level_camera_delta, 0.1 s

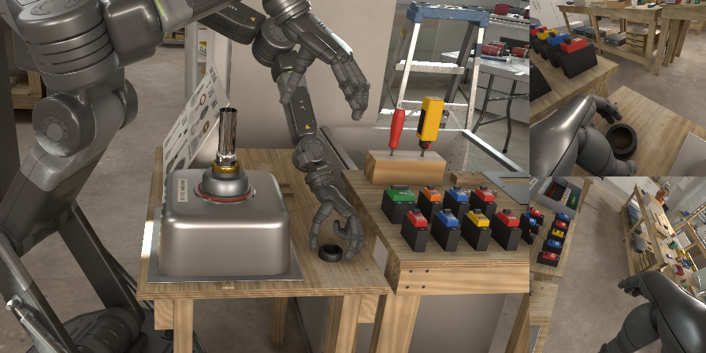R 106 232 814, 0 100 0, 95 1 -30, 96, tips 15 -12 123, 21 106 124, 4 106 125, -13 107 122, -28 104 102. L 189 605 997, -19 85 -49, -93 0 37, 64, tips 15 -7 124, 24 -85 125, 7 -88 125, -10 -40 66, -21 -39 60. Base. Camera 623, 3 41 91, 100 -7 0

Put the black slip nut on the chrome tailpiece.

R500500500 L499501500500500500478t500488500i500509500m500512500r500500500l500500501
